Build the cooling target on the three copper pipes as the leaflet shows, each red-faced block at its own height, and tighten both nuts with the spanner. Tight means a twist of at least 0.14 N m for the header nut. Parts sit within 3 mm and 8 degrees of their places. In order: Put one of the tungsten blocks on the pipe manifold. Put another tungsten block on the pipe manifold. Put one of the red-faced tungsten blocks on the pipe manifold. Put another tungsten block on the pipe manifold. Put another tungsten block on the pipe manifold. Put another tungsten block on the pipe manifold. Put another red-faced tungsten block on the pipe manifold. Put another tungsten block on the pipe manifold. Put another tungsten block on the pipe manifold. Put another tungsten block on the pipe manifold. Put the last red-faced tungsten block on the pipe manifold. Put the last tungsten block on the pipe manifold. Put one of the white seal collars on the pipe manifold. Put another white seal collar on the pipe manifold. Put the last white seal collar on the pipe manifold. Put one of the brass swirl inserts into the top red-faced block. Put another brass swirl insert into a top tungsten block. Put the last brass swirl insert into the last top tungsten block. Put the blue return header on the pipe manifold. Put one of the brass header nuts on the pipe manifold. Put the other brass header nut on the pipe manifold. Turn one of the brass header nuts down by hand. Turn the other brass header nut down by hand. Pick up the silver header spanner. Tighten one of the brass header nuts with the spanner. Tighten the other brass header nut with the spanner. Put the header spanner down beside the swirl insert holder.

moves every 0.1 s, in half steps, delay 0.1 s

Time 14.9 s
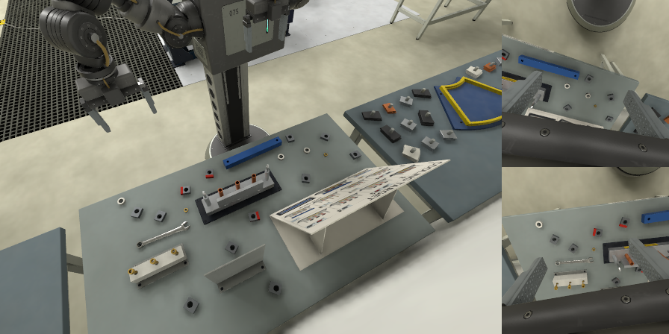C558 R422608353500600500585500553110e384529404 L512598422500600500585500553110e564519462

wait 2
R497502502
R493504505502498496500
R491508509503494493500
R488512511503492490500
R485518513503492488500
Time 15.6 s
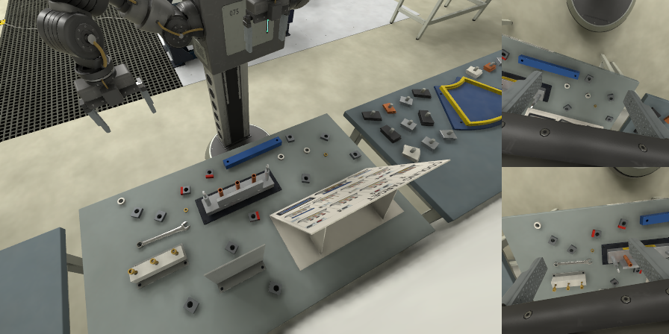C558 R421609354503600501584497555110e380532404 L512599422500600500585500553110e563519462

R484524516504490485500
R485528520504486482500
R490534524505480479500
R497538527504478478500
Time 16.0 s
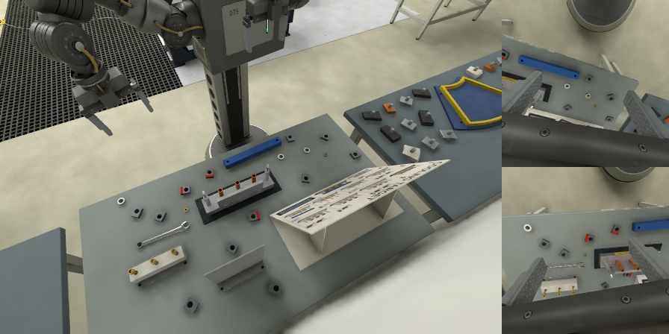C558 R418613357512599504579487560110e373538406 L512599422500600500585500553110e564519462

R504544529504474475500
R514548530505470472500e448584496
R524550530503464470500e451592490
R535552532501460467500e460600485
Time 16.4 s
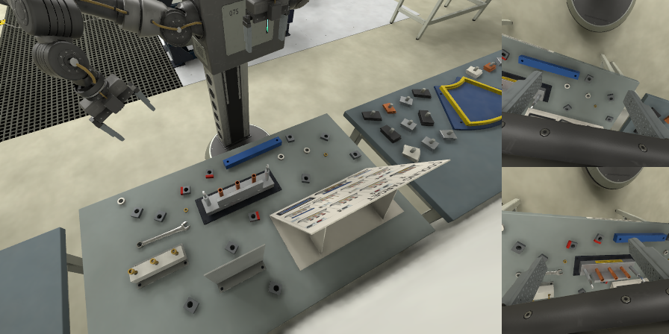C558 R418622363529595511563473573110e362552407 L512598422500600500585500553110e564519462

R545550532498456467500e469600480
R556548531496452463500e480602472
R563542529493450466500e494596465
R567538526488448467500e501596460
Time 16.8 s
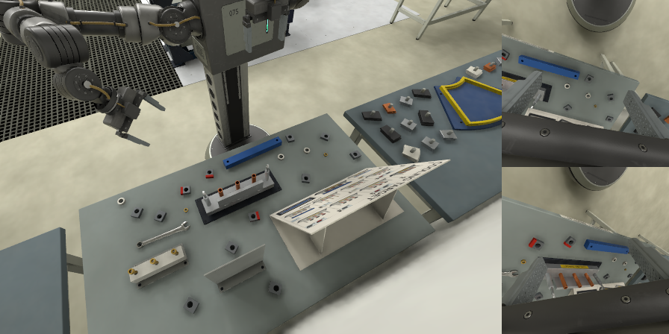C558 R427632369546586522530462588110e355573403 L511598422500600500585500553110e564519462

R570534522484446467500e515586455
R573530519480446468500e522574452
R573526517478444469500
R575522515475442471500 L501500502
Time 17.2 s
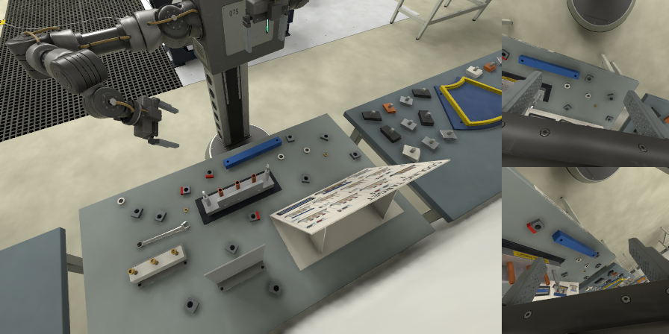C558 R441640374554577533487469594110e357590394 L512598422500600500585500553110e563519462

R572520515473442473500e545540443 Le500500500
R572514515470440475500e550522442
R572506515468438476500e559510441
R569504517468438479500e563502440
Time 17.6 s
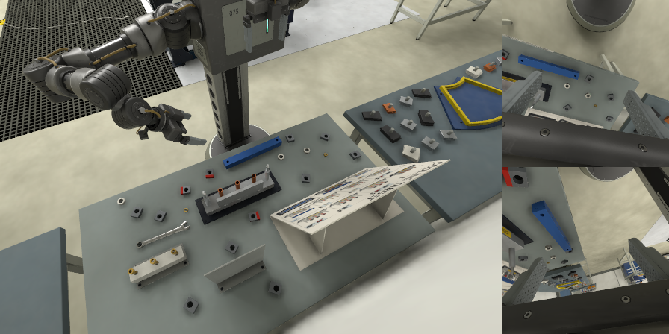C558 R458644377553574542440497580110e369599379 L512598422500600500585500553110e563519462

R560502516466438480500e561492441
R554500513464438484500e566474448
R547500511464438487500e564458449
R540498508465440488500e563454457
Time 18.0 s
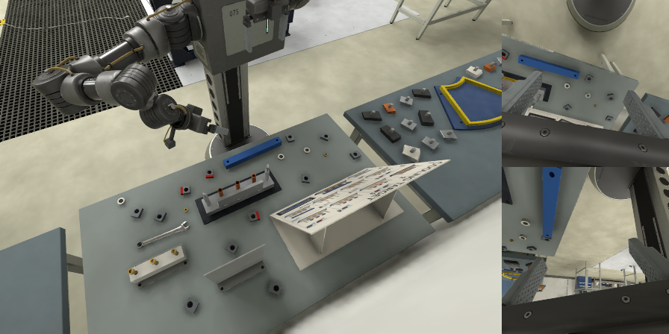C558 R470644380543578545413522544110e383595368 L512598422500600500585500553110e563519462

R531496502464442491500e559448465
R522494497464444494500e557438474
R513494488464448498500e552432480
R507492483467452502500e548426488
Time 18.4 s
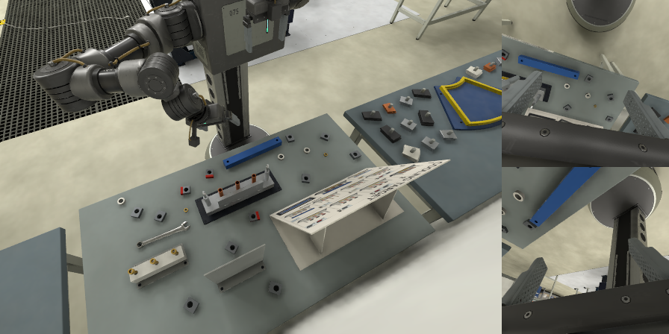C558 R475644380531586541406533504110e392586363 L512599422500600500585500553110e564519462

R499492478468454503500e541426495
R494488475468458503500e537428503
R490488473472462505500e530432508
R485486469473464507500e528432512
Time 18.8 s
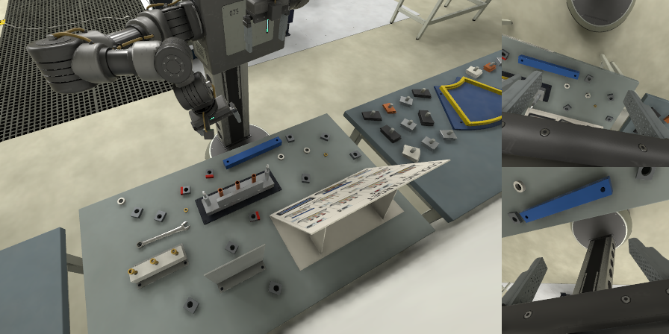C558 R476642376519594528410528466110e401572362 L512598422500600500585500553110e563519462

R484484470476470507500e523436515
R482482471477474509500e517440517
R482482471480476510500e516446518
R481482474481478508500e513454518
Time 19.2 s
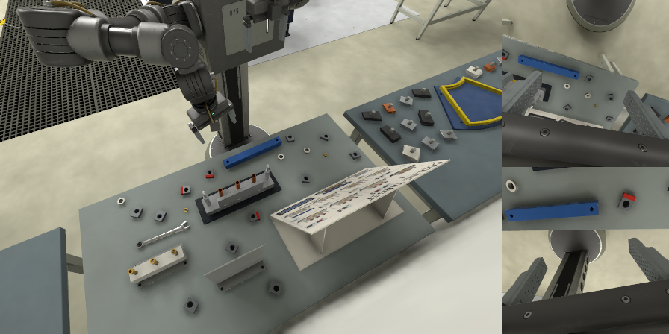C558 R472639369508599513421514441110e406556366 L512599422500600500585500553110e564519462

R483482476486482508500e510460517
R483484480487486507500e507464517
R486486483489490505500e506472515
R489490488491492504500e505478511
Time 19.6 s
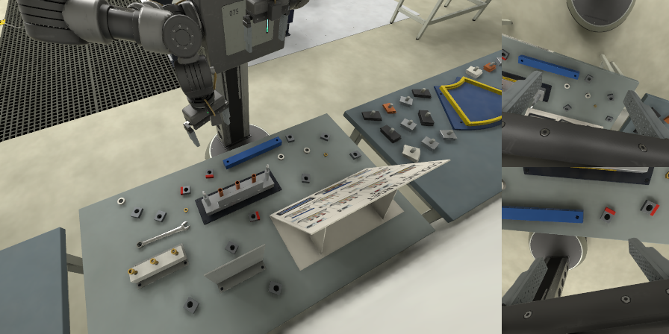C558 R468635364502600503428504431110e408549369 L512598422500600500585500553110e564519462

R494494492495494503500e505486507
R498496497
hold
hold
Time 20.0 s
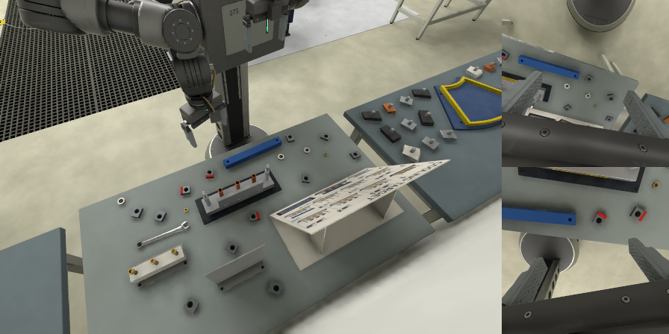C558 R467634363500600500431500428110e408547370 L512599422500600500585500553110e564519462

hold
B500500498
B501500489
B503500475
R497500500 B504500460
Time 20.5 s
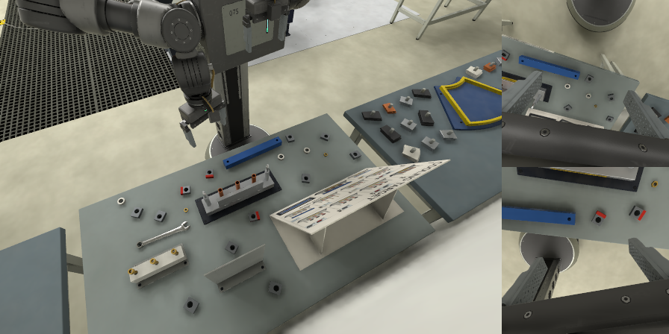C558 R466634363500600500430500429110e407547371 L511598422500600500586500552110e563519461

L496500498 B505500448
R494500499 B506500439
B506500432
R498500501 B507499426
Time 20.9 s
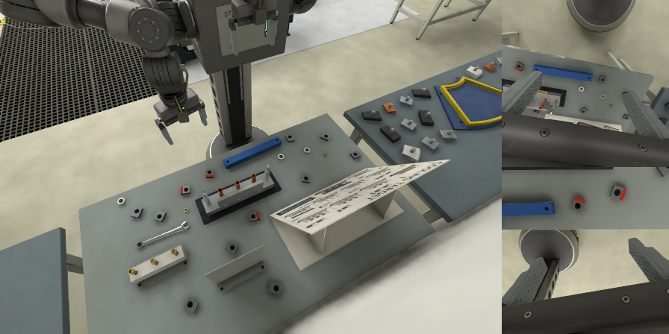C558 R444634365500600500419500442110e385547386 L499598415500600500593500536110e556519443

B507499425
L497500500 B507499430
B506500436
B506500443
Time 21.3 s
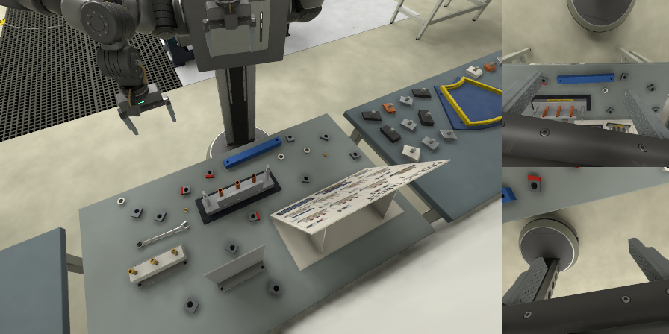C558 R418634374500600500408501461110e364547407 L482599411500600500599500515110e544519426

L504500502 B505500453
R503498500 B503500466
R504498499 B501500482
R504498499 L503498500
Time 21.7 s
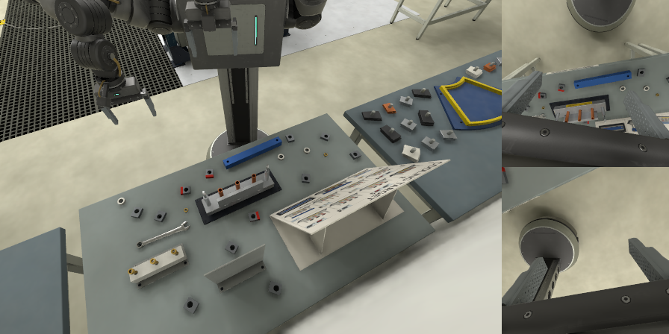C558 R404634382501600500404501473110e357547418 L472599410500600500600500503110e537519418

L506498501
hold
R502500499
hold
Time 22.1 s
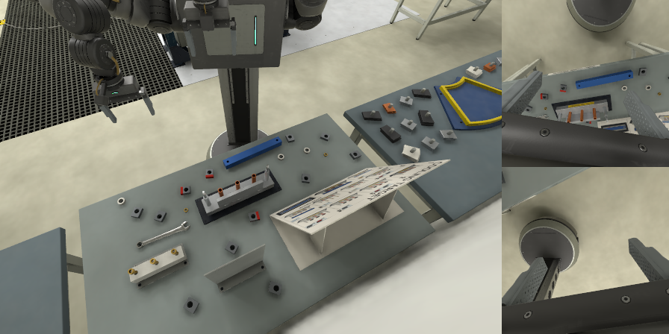C558 R404634382500600500404500473110e357547418 L473598410500600500600500502110e537519418

hold
L500500500
hold
hold
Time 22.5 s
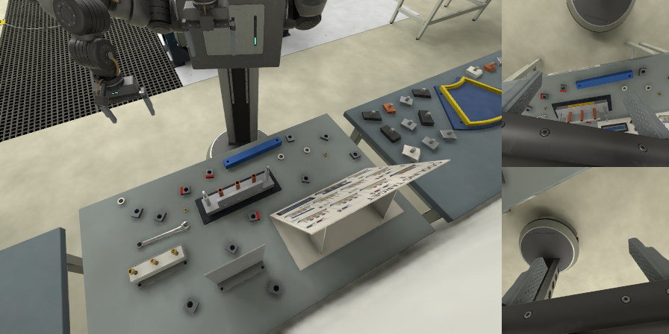C558 R404634382500600500404500473110e357547418 L472598410500600500600500502110e537519418

hold
R509512474497504500460 L519514489500492500460
R519526444494508499460 L539532475503484500460
R531544409492516499460 L561550459506468501460
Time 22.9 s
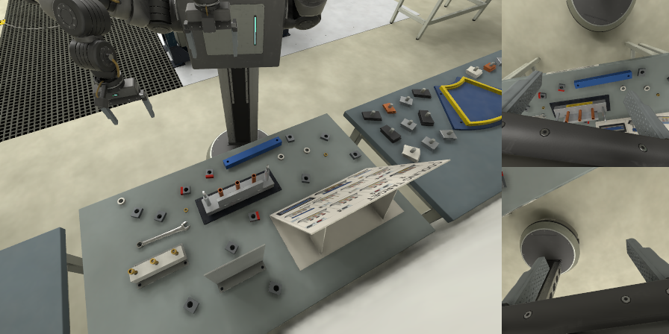C558 R405635379501600499403500475098e358548417 L474600409500600500600500506110e538519418

R539554386486526498460 L576560448506452501500
R541562375479534498466e544556424 L580564447507436503460
R538562374474540499500e548560426 L576564451508426504462
R535564374471544501500e559556428 L572562456508418504500
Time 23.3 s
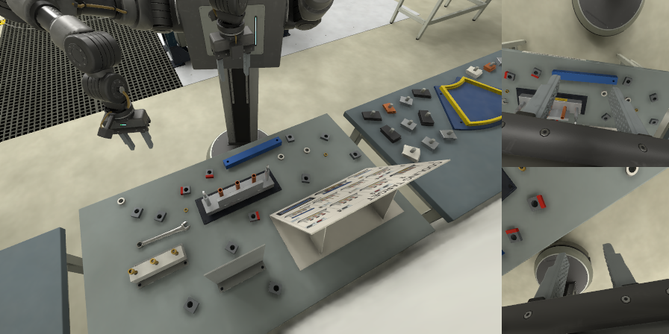C558 R413647356500599489400500494042e366555403 L489612399498600504591500541059e551528407

R535566374471544501500e572550432 L567558457506416505500
R536568378475538503500 L565554456506414508500
R535570387478532503500 L563554455506412508500
R526566413483522504500 L560554457504412509500
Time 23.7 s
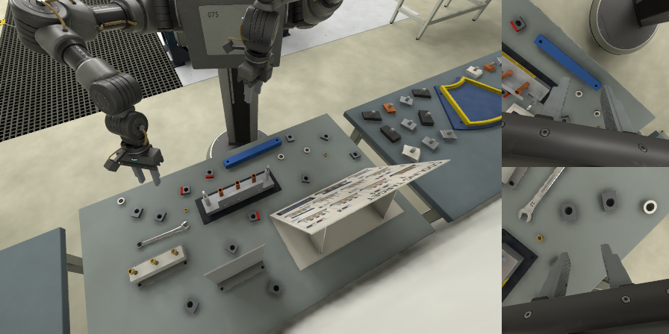C558 R420660331494596473402500522042e381566389 L503624390490599506552500586042e568540398

R517558441488514504500e543564467 L559552458503412510500e581552496
R506534471e517548483 L557550459500412510500
Re505520494 L557550457500412510500
L559552455498412511500
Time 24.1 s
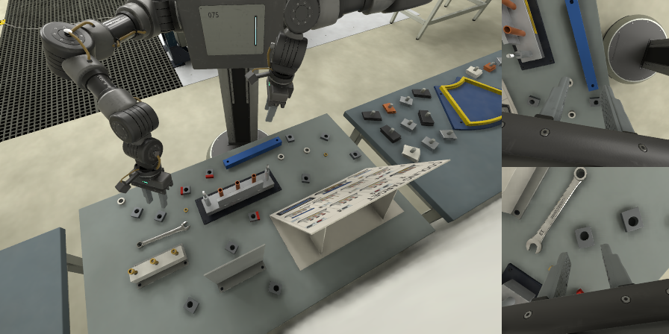C558 R423670320489594468405499530042e391578381 L515635381481598498492500600042e585551397

R503498500499500498500 L563554455497412510500
R502500499 L567558452494412509500
L569560448493414507500
L572562449492418506500e533542506
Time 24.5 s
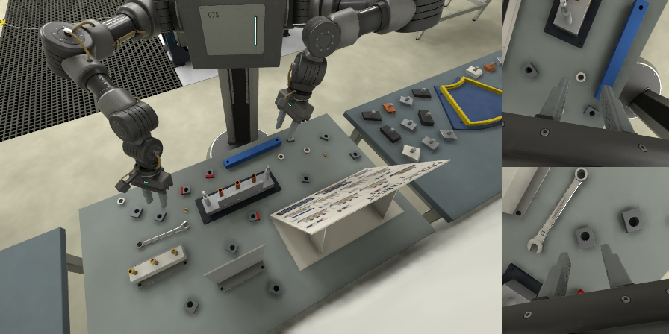C558 R423670320490594467405500530042e390578381 L528647372479596484435499576042e598562398

L575566447491420504500
L578572447492430503500
L577574450492440503500
L563568460493458500500
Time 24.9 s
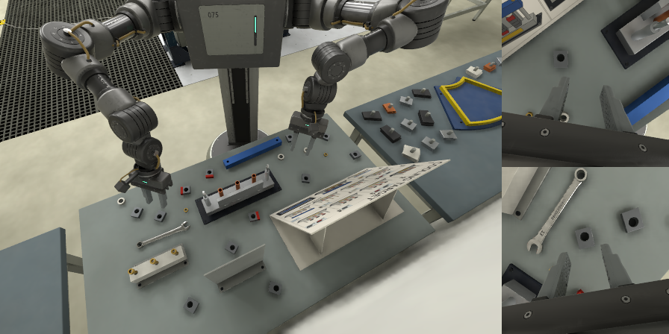C558 R423670320490594467405500530042e390578381 L543661361489595470406499533042e604572399

L543554471494474499500
L521532485497488500500
hold
hold
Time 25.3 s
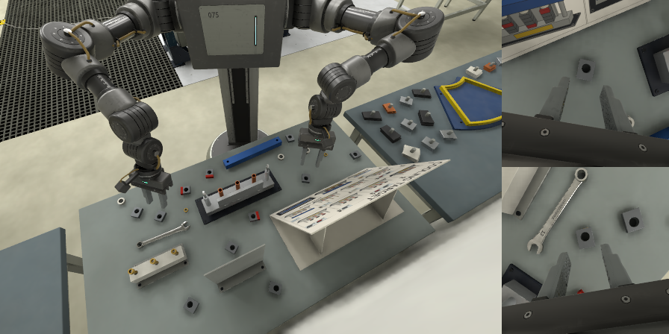C558 R423670320490594467405500530042e390578381 L551670356494594466401500517042e608581399

hold
hold
R498520494
R496540488
R494556485
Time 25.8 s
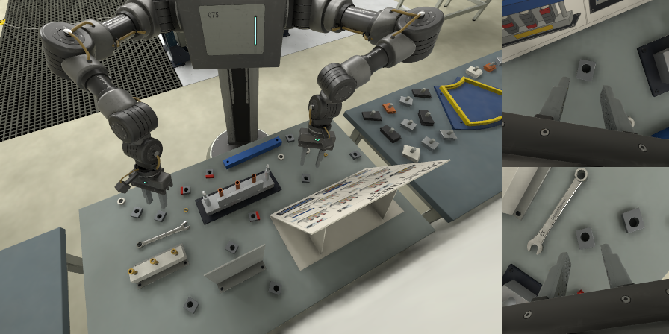C558 R423671320490594467405500530042e391579381 L551670356494594466401500517042e608581399

R493560480501498502500
R493552483
R496538488 L500500500
R498518494
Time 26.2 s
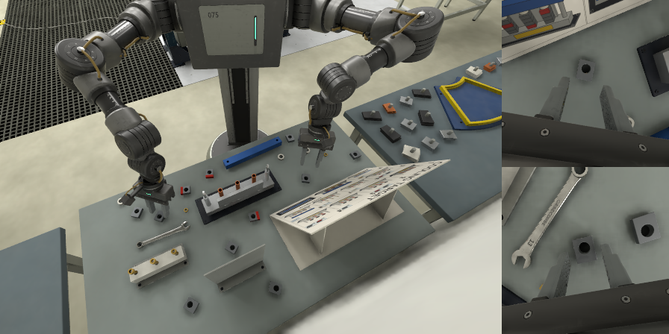C558 R421684316489594468404499530042e394589379 L551670356494594466401500517042e608581399

hold
hold
hold
R500500500499500498460
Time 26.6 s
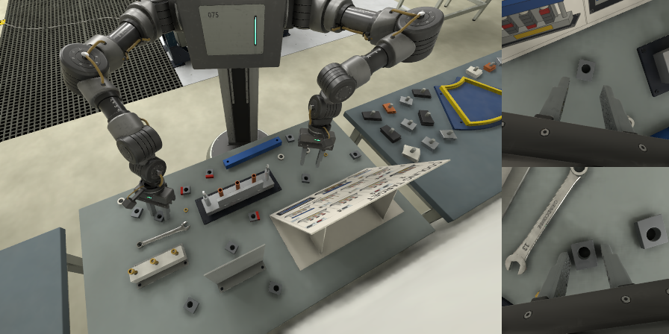C558 R421685316489594468404499530042e394589379 L551670356494594466401500517042e608581399

R500500500499500498460
R500500500500500500460
R500500500500500500466
hold
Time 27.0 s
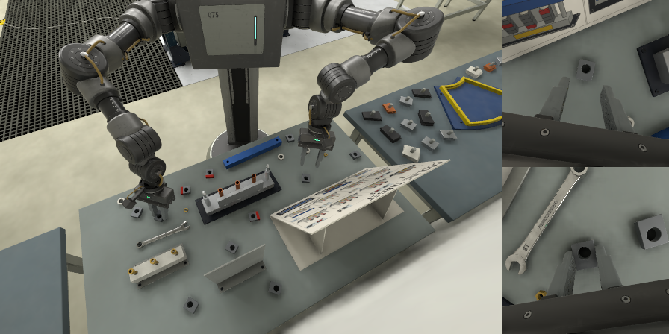C558 R421685316490594468404500530028e394589379 L551670356494594466401500517042e608581399

hold
R501484502
R501458502500498500500
R509422506503492500500
R519394516504482499500
